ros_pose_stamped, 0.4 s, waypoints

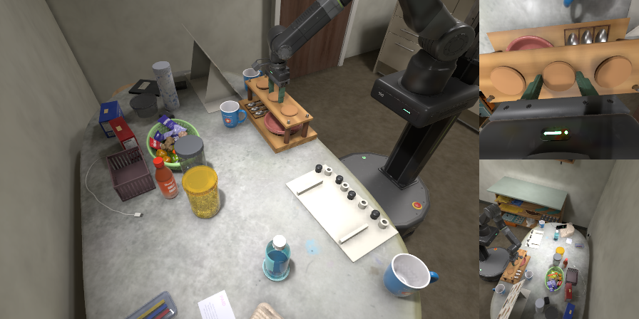R 563 -244 137, -1 0 -100, -1 -100 0, 67. Base. Camera 1053 553 748, -25 -64 -73, -91 41 -5
pose: {position: {x: 0.5633, y: -0.2442, z: 0.1372}, orientation: {x: 1.000, y: -0.003, z: -0.003, w: 0.001}}
gripper: {position: 0.0674}
base: {forward: 0.0000, left: 0.0000, turn_left: 0.000}

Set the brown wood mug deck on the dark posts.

pose: {position: {x: 0.5631, y: -0.2436, z: 0.1390}, orientation: {x: 1.000, y: -0.003, z: -0.003, w: -0.001}}
gripper: {position: 0.0804}
base: {forward: 0.0003, left: -0.0001, turn_left: 0.000}
